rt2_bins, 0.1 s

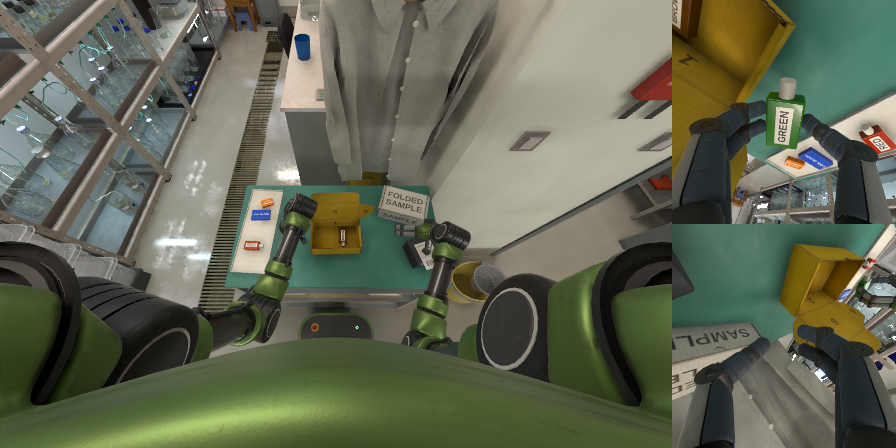R 477 -254 170, 40 65 -65, -34 76 55, 30, tips 0 -24 146, 12 23 147, -12 23 147. L 491 162 117, 26 -2 -97, -54 83 -16, 35, tips 0 27 145, 12 -26 146, -12 -26 146. Base. Head 0 63. Camera 96 -1 967, 45 0 -89, 0 -100 0

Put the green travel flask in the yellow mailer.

0 128 128 128 128 128 128 194 128 128 128 128 128 128 128 128 128 128 112 129 130 125 110 214 128 128 128 128 128 128 128 128 128 128 128 128 128 128
